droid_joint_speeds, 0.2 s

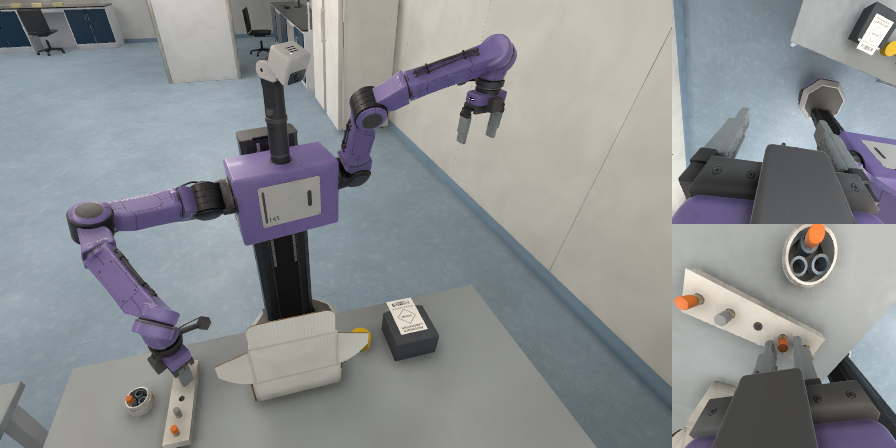R joints 138 73 30 108 -56 -88 115, 457 -402 51, 0 0 -100, -89 -46 0, 26. L joints 153 -11 -80 74 84 -140 -14, 332 500 473, 0 0 -100, 0 -100 0, 94. Torso joints 676. Base. Camera 1037 -238 867, -73 32 -60, 40 92 0

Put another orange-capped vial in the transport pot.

[0.00, 0.00, 0.00, 0.00, 0.00, 0.00, 0.00, 0.91, 0.00, 0.00, 0.00, 0.00, 0.00, 0.00, 0.00, 0.00, 0.000, 0.000, 0.000, 0.00]
